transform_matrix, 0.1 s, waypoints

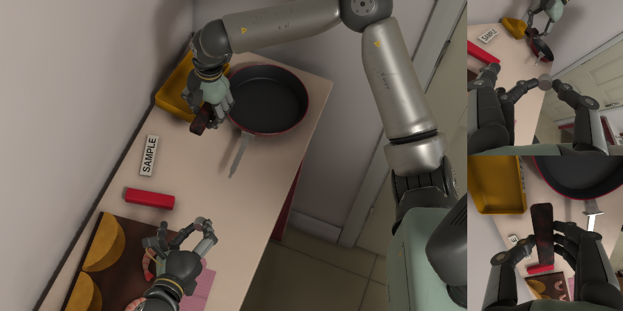R 482 -537 975, 0 1 -100, -92 40 0, 24, tips 0 -22 145, 23 20 146, 0 20 146, -23 20 146. L 484 -218 1027, -31 -92 -23, -76 9 65, 21, tips 0 20 144, 23 -78 145, 0 -18 146, -23 -78 145. Base. Camera 487 479 2426, -4 -53 -85, -100 -3 7
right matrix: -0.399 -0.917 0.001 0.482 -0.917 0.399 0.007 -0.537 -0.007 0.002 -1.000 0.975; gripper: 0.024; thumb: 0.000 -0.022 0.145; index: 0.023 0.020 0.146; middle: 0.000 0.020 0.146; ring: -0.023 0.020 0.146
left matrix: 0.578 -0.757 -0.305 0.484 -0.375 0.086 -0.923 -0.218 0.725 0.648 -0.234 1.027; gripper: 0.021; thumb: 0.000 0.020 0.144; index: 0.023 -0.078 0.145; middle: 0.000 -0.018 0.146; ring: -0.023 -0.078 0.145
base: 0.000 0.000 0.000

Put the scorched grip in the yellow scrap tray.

right matrix: -0.413 -0.911 0.006 0.488 -0.911 0.413 -0.001 -0.569 -0.002 -0.005 -1.000 0.975; gripper: 0.009; thumb: 0.000 0.003 0.135; index: 0.023 0.006 0.142; middle: 0.000 0.006 0.141; ring: -0.023 0.005 0.141
left matrix: 0.574 -0.760 -0.304 0.484 -0.379 0.083 -0.922 -0.219 0.726 0.644 -0.240 1.027; gripper: 0.007; thumb: 0.000 0.004 0.138; index: 0.023 -0.077 0.145; middle: 0.000 0.005 0.135
